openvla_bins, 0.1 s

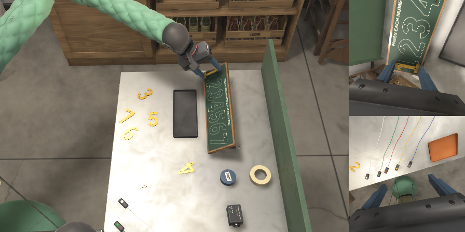R -176 355 843, 3 56 83, -8 83 -56, 110. L 127 -161 1315, 60 45 67, -80 34 49, 59. Camera 1071, -3 -56 -83

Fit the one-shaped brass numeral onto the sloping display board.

128 128 128 128 128 128 255 129 128 128 128 128 128 105
